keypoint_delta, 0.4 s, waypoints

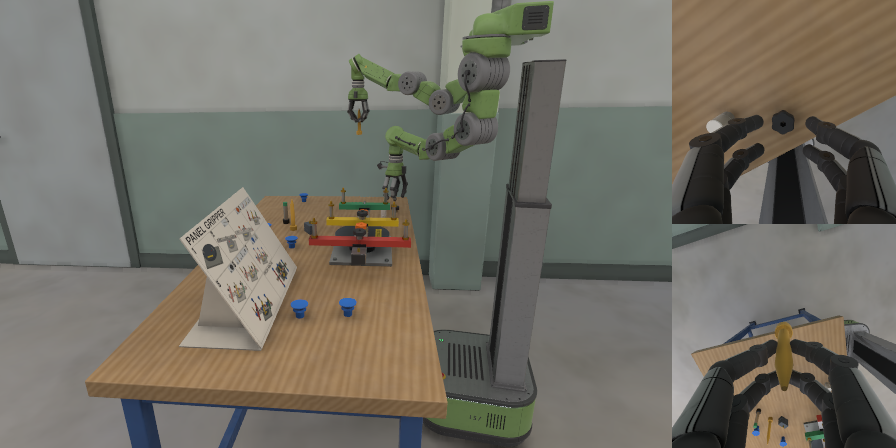R 104 203 2104, 0 100 0, 95 0 -32, 10, tips 19 -13 147, 18 13 147, -18 6 144, -18 -5 144. L 248 498 1777, 1 100 0, 63 0 77, 46, tips 18 31 147, 18 -31 147, -18 -31 147, -18 31 147. Base. Camera 572, -1 33 94, 100 2 0

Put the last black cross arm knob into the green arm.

R500500500510499496490499503t500511495i501483493m500490496r500508496 L501552497501500501499500502t500500500i500500500m500500500r500500500 B500500500
